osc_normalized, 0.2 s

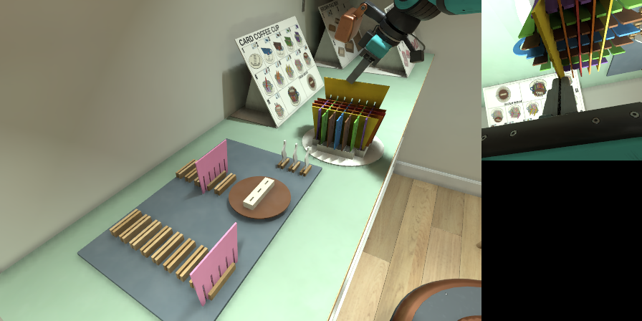R 492 -392 185, 49 -11 -87, 22 97 0, 2. Camera 502 420 462, 31 -76 -57, -94 -34 -5

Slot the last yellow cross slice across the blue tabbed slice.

[-0.002, 0.002, -0.141, 0.000, 0.000, 0.000, 0.99]
